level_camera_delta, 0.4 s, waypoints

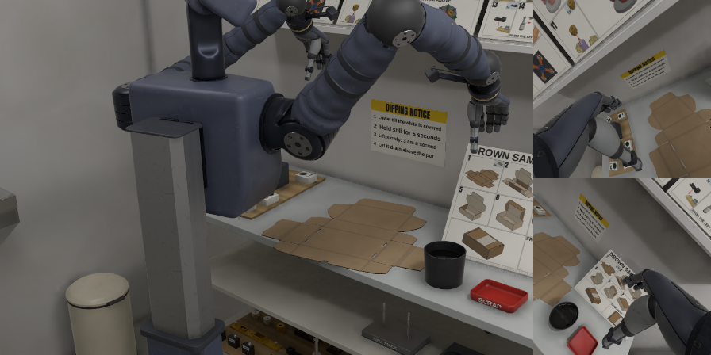R 449 494 1494, 4 99 10, 44 -10 89, 96, tips 15 -12 123, 21 106 124, 4 106 125, -13 107 122, -28 104 102. L 119 412 1867, 0 100 0, -51 0 -86, 96, tips 15 12 123, 21 -106 124, 4 -106 125, -13 -107 122, -28 -104 102. Base. Camera 878, -2 36 93, 100 4 0

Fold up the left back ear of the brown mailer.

R510502659546490470500t500500500 L499500500 B500500500
